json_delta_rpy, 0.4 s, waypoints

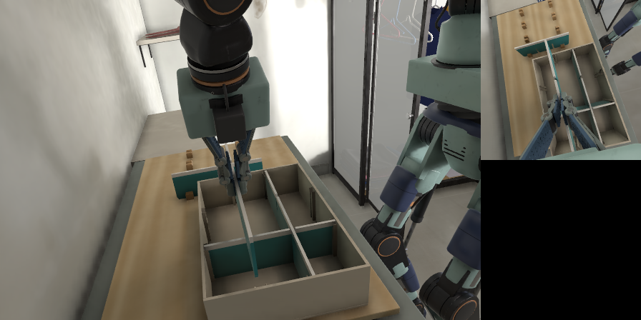R 625 158 971, -6 -35 -94, -99 15 1, 3. Base. Camera 709 569 1213, -20 -87 -44, -95 29 -13

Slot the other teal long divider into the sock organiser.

{"arm": {"position": {"x": 1.2, "y": 0.2, "z": -4.3}, "rotation": {"roll": 0.5, "pitch": -0.1, "yaw": -0.3}, "grip": 0.00}}
